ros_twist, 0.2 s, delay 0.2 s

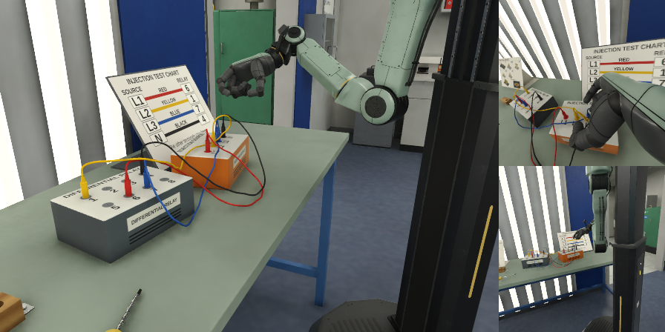R 487 -158 222, 28 68 -68, 92 -40 -2, 30, tips 21 22 130, 21 91 132, 8 52 89, -13 49 80. Base. Camera 584 905 400, -11 -93 -34, -99 12 0

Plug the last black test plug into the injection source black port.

twist: {linear: {x: -0.037, y: 0.121, z: 0.041}, angular: {x: 0.03, y: 0.03, z: 0.04}}
gripper: {position: 0.031}
thumb: {thumb_x: 0.000, thumb_y: 0.000, thumb_z: 0.000}
index: {index_x: 0.000, index_y: 0.000, index_z: 0.000}
middle: {middle_x: 0.000, middle_y: 0.000, middle_z: 0.000}
ring: {ring_x: 0.000, ring_y: 0.000, ring_z: 0.000}
cmd_vel: {linear: {x: 0.000, y: 0.000}, angular: {z: 0.00}}
